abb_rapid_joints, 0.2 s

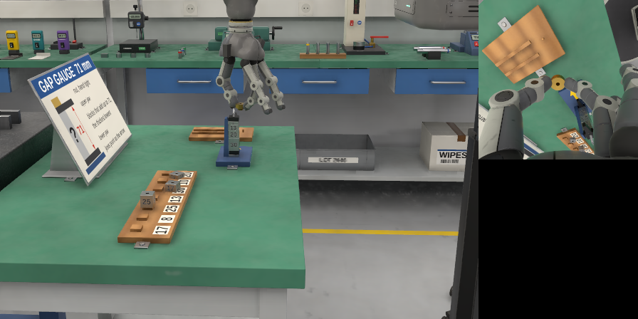R joints 47 52 25 109 -53 32 -144, 512 -222 964, 1 0 -100, -82 57 -1, 19, tips 0 -23 175, 30 103 172, 0 19 178, -30 105 172. Torso joints 979. Base. Camera 441 1365 1298, 5 -95 -30, -100 -4 -1
MoveAbsJ [46.8,52.2,24.5,109.2,-52.5,32.2,-143.8], vmax, fine, tool0;
g_MoveTo 18.7;
Set_thumb [0.0,-22.6,175.4];
Set_index [30.3,103.1,172.2];
Set_middle [0.0,19.5,177.6];
Set_ring [-30.3,105.1,172.0];
Set_torso [979.2];
Set_base [0.0,0.0,0.0];

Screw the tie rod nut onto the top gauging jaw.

MoveAbsJ [44.4,47.7,28.2,113.6,-53.8,34.8,-148.2], vmax, fine, tool0;
g_MoveTo 3.9;
Set_thumb [0.0,-9.6,170.9];
Set_index [30.3,96.1,176.2];
Set_middle [0.0,-0.7,169.0];
Set_ring [-30.3,104.1,172.0];
Set_base [0.1,0.0,0.0];
